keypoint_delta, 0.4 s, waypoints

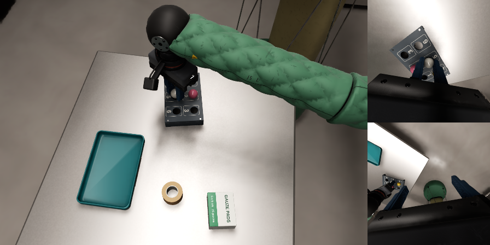R -254 367 631, 0 100 0, -57 0 82, 110. L -40 625 436, 0 100 0, -73 0 68, 23. Camera 672, -3 87 49, 100 3 0

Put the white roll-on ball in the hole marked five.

R500500500500500500500500500 L500507500503500496495500504
